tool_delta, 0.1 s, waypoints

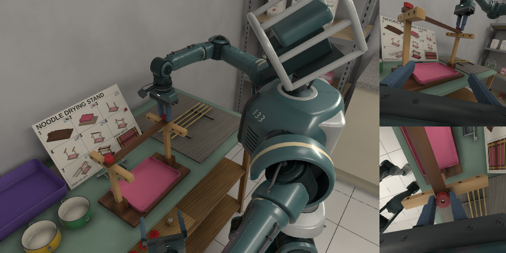R -103 655 936, 0 100 1, -74 0 68, 29. L -101 809 577, -23 -12 97, 97 3 23, 110. Base. Camera 932, -1 60 80, 100 1 0

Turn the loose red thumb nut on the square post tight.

R499500501501499613471 L500500500500499501500 B500500500
